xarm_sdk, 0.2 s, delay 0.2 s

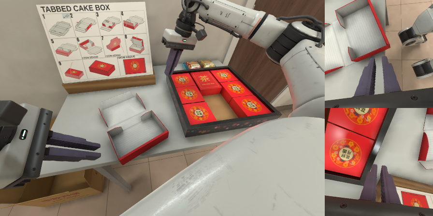R 548 -330 99, 14 23 -96, 11 96 24, 9. L 343 46 88, 0 -47 -88, -97 21 -11, 15. Base. Head -32 48. Camera 137 -41 405, 57 -35 -74, -53 -85 0
right.set_servo_cartesian([548.0, -330.1, 99.1, 165.7, 6.0, 171.8])
right.set_gripper_position(61)
left.set_servo_cartesian([343.0, 46.4, 87.7, -173.0, -27.2, -105.4])
left.set_gripper_position(100)
base.move(0.0, 0.0, 0.0)
head.move(-31.7, 48.1)

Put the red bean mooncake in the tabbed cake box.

right.set_servo_cartesian([552.4, -430.4, 101.6, 170.3, 9.2, 167.7])
right.set_gripper_position(393)
left.set_servo_cartesian([325.2, 49.7, 86.8, -179.8, -29.9, -88.3])
left.set_gripper_position(120)
base.move(0.0, -0.1, 0.0)
head.move(-31.6, 48.0)
